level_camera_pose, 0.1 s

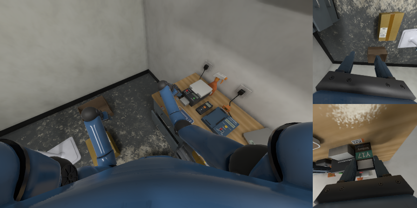R 187 694 563, 64 70 31, -44 0 90, 51. L -362 686 304, -12 95 27, -92 0 -39, 59. Base. Camera 765, 0 84 54, 100 0 0
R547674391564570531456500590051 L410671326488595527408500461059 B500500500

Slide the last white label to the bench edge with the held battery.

R546674390563571531456500590044 L410672326
